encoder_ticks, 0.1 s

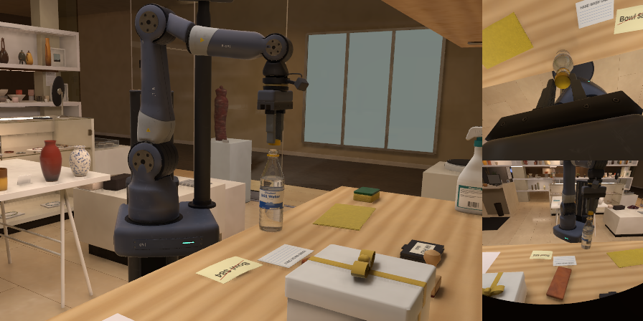R joints -60 7 89 0 84 -167, 231 303 1154, 0 0 -100, 74 -68 0, 30. Torso joints 522. Camera 1355 -24 1276, -97 21 -15, 21 98 2
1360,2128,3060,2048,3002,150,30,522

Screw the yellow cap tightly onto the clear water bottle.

1360,2129,3065,2047,2994,150,0,522
